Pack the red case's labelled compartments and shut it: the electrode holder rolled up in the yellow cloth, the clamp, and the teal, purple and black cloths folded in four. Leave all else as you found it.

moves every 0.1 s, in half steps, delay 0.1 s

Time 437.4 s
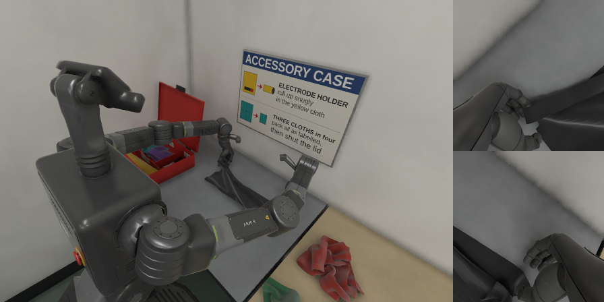C534 R571678425456586473553549569036t515521624i521572625m504572625r487573622l473575609e540623354 L502679486465587465438451439036t515478624i521427625m504428625r487427622l472426610e432617455

R504468507513498483500r500502500 L504468507514500485500m500498500r500498500
R500468500511498484500t500498500i500502500m500502500r500502500l500502500 L500468500513500487500t500502500i500498500m500498500r500498500l500498500
R494466494510498485500 L494466494512498488500t500502500m500498500
R488466488509498488500t501498500i500502500m500502500r500502500l500502500e519496458 L488466488510498489500t500502500i500498500m500498500r500498500l500498500
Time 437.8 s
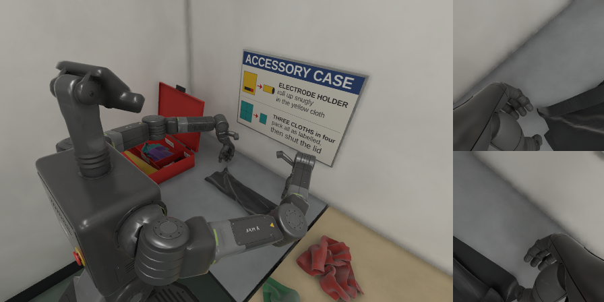C534 R572672427468593480557536574041t514519624i521575625m504575625r487575622l473577609e543624347 L503672488474593475433464435040t515481624i521425625m504425625r487425622l472423610e425614460

R484466484507498489500 L485466486510500489500
R482466483507500489500t500498500i500502500m500502500r500502500l500502500 L484466482510500489500t500502500i500498500m500498500r500498500l500498500
R482466483507500489500 L482466483508500490500i500499500
R484466484507498489500t500498500m500501500r500502500l500502500 L484466484508500490500t501502500i500498500m500498500r500498500l501498500
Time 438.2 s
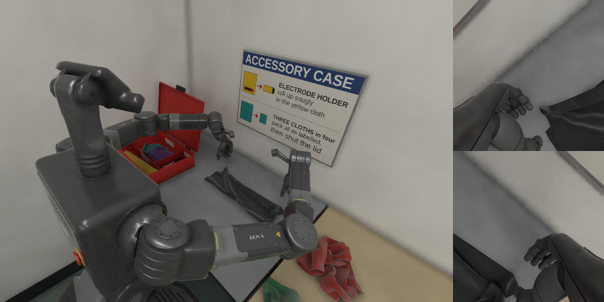C534 R570665424478596486559525576045t515517624i521577625m504577625r487578622l472580610e548624336 L500665485483597482431475432045t514483624i521423625m504423625r487423622l472421610e413612465

R485466483507498489500i500501500m500501500 L485466483508500490500i500499500
R485466483507498489500t500498500i500502500m500502500 L485466483509500492500t500502500i500498500m500499500r500498500
R485468483507500489500m500501500 L485468486509500492500i500499500m500499500
R486470488508500490500m500501500r500501500l500501500 L487472487508500493500l500499500
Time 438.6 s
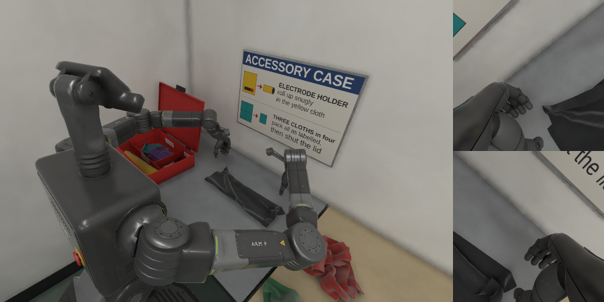C534 R567659421485598490560517578048t515515624i521579625m504579625r487579622l472581610e549623331 L498659482488599488430483431048t515485624i521421625m504422625r487421622l473419610e408610466

R489476490505498492500t500499500 L488478488506500494500t500501500
R492482491504498495500 L492482491504500495500
R494490494 L495490496
hold
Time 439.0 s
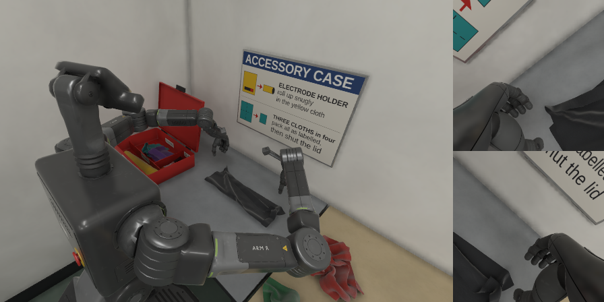C534 R566655420490599494560511579050t515514624i521579625m504579625r487580622l472582610e550623327 L497655481492599492430489430049t515486624i521421625m504421625r487421622l473418610e403609467

hold
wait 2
R494492494501498497500 L502502499502506499500
R489486486504494495500 L505510501503512498500t500499500l500501500
R486480476507488496500 L509522504505518497500
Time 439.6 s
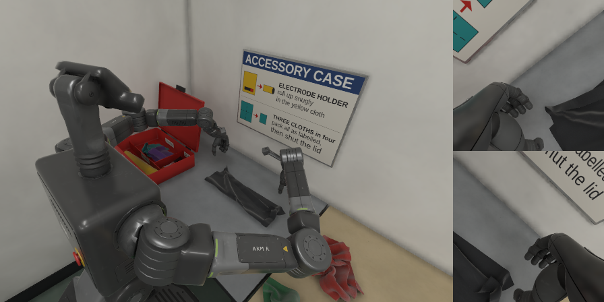C534 R565655419492599494560510580050t515514624i521579625m504579625r487580622l472582610e551623324 L497656481493599493428490432050t515486624i521421625m504421625r487421622l473418610e403609467

R482476466509484495500 L513530506505522497500t500498500i500501500r500501500
R481474465510484494500 L516532507505526497500t500499500m500501500e503512498
R478474464509482492500 L518532506506528494500m501500500
R478474464509482492500 L516532507506526494500m500501500
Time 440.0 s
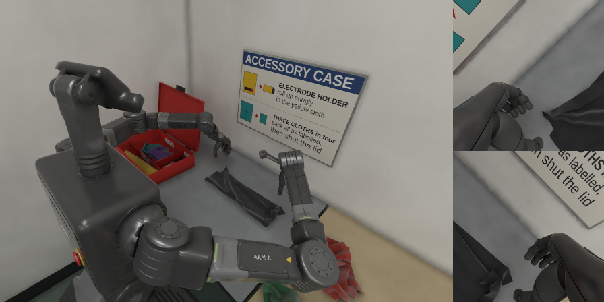C534 R562651414496600499552503585050t515514624i521579625m504579625r487580622l472582610e552622317 L500661482494600497419493442048t515484624i521422625m504421625r487421622l473419610e403612467

R479474466509482495500 L516532507505526497500t500499500l500501500
R481474465509484495500 L516530507507526496500
R481472465510484494500 L516532507506526494500r500501500
R478474464510484494500 L514532508506526494500i500501500m500501500
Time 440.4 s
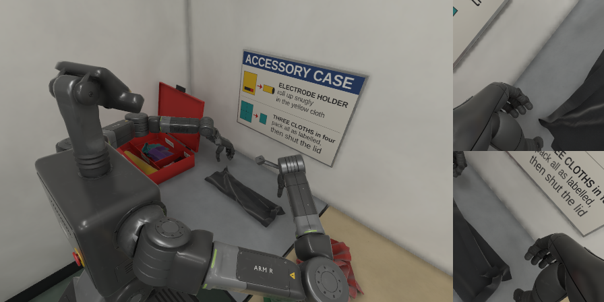C534 R558645406501600506540494592050t515514624i521579625m504579625r487580622l472582610e551621303 L504669484497600503408498461047t515484625i521422625m504422625r487421622l473420610e405617466

R479474466509484495500 L514530508505526497500
R483480473506486494500 L512522504505520497500
R489486481505490497500 L508516502503514498500
R492492491
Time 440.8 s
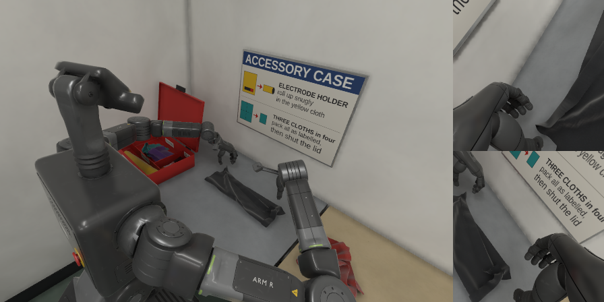C534 R555641400504599513529487595050t515514624i521579625m504579625r487580622l472582610e550619295 L507675486500600507403501477046t515484625i521423625m504423625r487422622l473420610e407620465

R496494498 L498500501
L498498501
hold
hold
